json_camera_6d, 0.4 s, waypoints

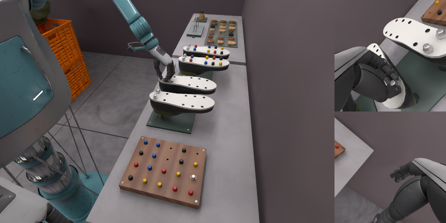R -194 190 308, 1 73 68, 94 22 -26, 96, tips 15 -12 123, 21 106 124, 4 106 125. L -15 -153 850, 1 73 68, -92 -27 30, 9, tips 16 -35 124, 24 -60 125, 7 -59 125. Base. Camera 586, -1 -73 -68
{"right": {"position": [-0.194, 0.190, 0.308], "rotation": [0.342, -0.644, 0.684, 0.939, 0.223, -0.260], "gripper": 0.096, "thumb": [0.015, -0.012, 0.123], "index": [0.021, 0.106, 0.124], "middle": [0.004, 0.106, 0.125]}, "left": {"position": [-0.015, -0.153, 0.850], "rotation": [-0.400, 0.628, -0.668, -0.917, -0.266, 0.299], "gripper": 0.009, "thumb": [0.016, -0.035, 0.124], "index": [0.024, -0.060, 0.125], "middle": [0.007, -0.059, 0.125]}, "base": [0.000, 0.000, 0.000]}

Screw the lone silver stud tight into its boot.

{"right": {"position": [-0.194, 0.190, 0.308], "rotation": [0.343, -0.644, 0.684, 0.939, 0.223, -0.260], "gripper": 0.096, "thumb": [0.015, -0.012, 0.123], "index": [0.021, 0.106, 0.124], "middle": [0.004, 0.106, 0.125]}, "left": {"position": [-0.015, -0.152, 0.848], "rotation": [-0.621, 0.539, -0.569, -0.783, -0.418, 0.460], "gripper": 0.000, "thumb": [0.017, -0.054, 0.117], "index": [0.022, -0.051, 0.122], "middle": [0.006, -0.051, 0.121]}, "base": [0.000, 0.000, 0.000]}
